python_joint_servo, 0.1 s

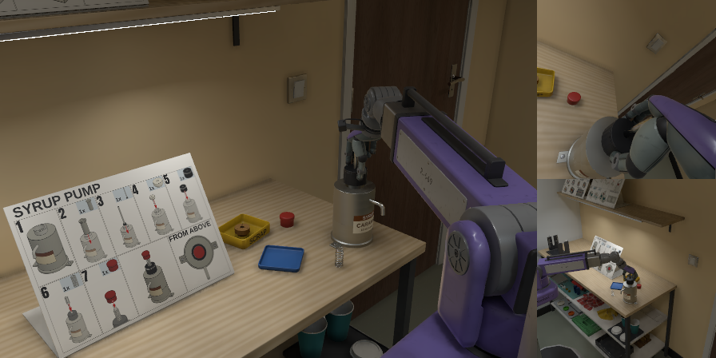R joints 35 95 65 1 -58 -1, 594 -361 192, 0 1 -100, 82 -57 -1, 50, tips 15 16 122, 25 80 123, 5 80 123, -8 29 71, -16 30 62. Torso joints 707. Base. Camera -157 642 697, 67 -63 -39, -69 -73 -1
arm.servo_j([0.614, 1.656, 0.065, 0.014, -1.019, -0.011])
arm.gripper.move(0.050)
arm.move_thumb(0.015, 0.016, 0.122)
arm.move_index(0.025, 0.080, 0.123)
arm.move_middle(0.005, 0.080, 0.123)
arm.move_ring(-0.008, 0.029, 0.071)
arm.move_little(-0.016, 0.030, 0.062)
torso.move(0.707)
base.move(0.000, 0.000, 0.000)

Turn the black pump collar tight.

arm.servo_j([0.509, 1.652, 0.073, -0.387, -1.126, 0.675])
arm.gripper.move(0.035)
arm.move_thumb(0.019, 0.052, 0.110)
arm.move_index(0.022, 0.059, 0.120)
arm.move_middle(0.005, 0.058, 0.117)
arm.move_ring(-0.008, 0.028, 0.067)
arm.move_little(-0.016, 0.030, 0.059)
